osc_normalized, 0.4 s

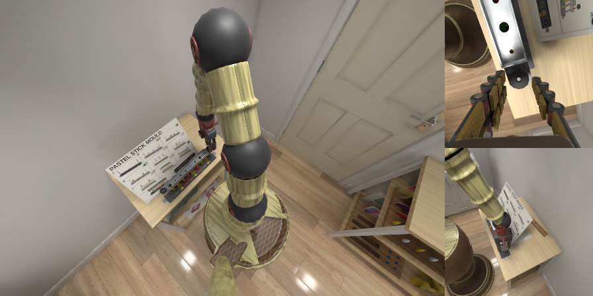R 402 -178 943, -1 0 -100, 97 -23 -1, 41. Base. Camera 22 138 1751, 33 -38 -86, -75 -67 0

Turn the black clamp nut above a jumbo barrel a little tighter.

[-0.006, 0.323, 0.155, 0.001, -0.001, -0.497, 0.38, 0.000, 0.000, 0.000]
